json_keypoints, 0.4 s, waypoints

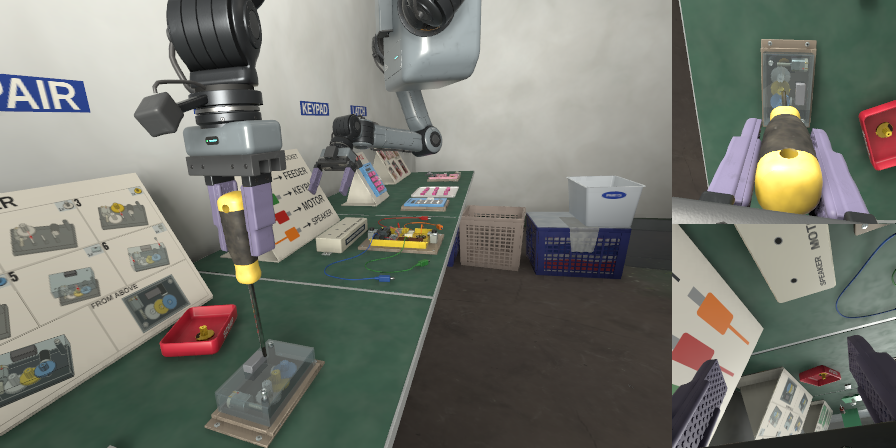R 291 49 160, 35 51 -79, -82 58 0, 94. L 395 663 211, 0 -1 -100, 82 -57 1, 36. Base. Camera 309 1042 320, -3 -97 -25, -100 5 -7
{"right": {"points": [248.7, -11.6, 254.6, 337.7, 16.2, 160.0, 244.5, 81.9, 160.4]}, "left": {"points": [394.9, 664.1, 331.0, 418.0, 647.4, 211.2, 372.3, 679.4, 210.9]}, "base": [0.0, 0.0, 0.000]}

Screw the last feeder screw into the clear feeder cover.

{"right": {"points": [248.8, -11.6, 254.5, 337.9, 16.2, 159.9, 244.7, 81.9, 160.3]}, "left": {"points": [391.8, 695.9, 328.0, 401.4, 699.1, 208.0, 382.3, 693.2, 208.0]}, "base": [0.0, -0.1, 0.000]}
